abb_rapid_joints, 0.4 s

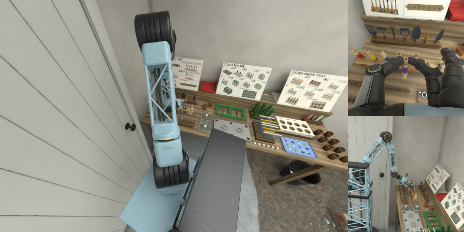R joints 53 33 -10 139 8 -47 99, 324 -589 156, 25 -79 -56, -96 -28 -4, 7, tips 0 -17 175, 30 95 176, 0 13 177, -30 95 176. Torso joints 565. Base. Head -63 49. Camera -25 134 873, 30 -59 -75, -89 -45 0
MoveAbsJ [52.9,33.3,-10.4,138.7,7.6,-46.7,98.6], vmax, fine, tool0;
g_MoveTo 7.3;
Set_thumb [0.0,-17.2,175.1];
Set_index [30.3,95.2,176.2];
Set_middle [0.0,13.4,177.4];
Set_ring [-30.3,94.8,176.2];
Set_torso [564.6];
Set_base [0.0,0.0,0.0];
Set_head [-63.0,48.8];

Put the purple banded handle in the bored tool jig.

MoveAbsJ [55.8,44.4,-13.5,139.9,8.4,-79.3,100.7], vmax, fine, tool0;
g_MoveTo 0.0;
Set_thumb [0.0,-7.5,171.3];
Set_index [30.3,95.0,176.3];
Set_middle [0.0,-0.6,171.4];
Set_ring [-30.3,95.0,175.7];
Set_base [-0.1,0.0,0.0];
Set_head [-62.9,48.8];
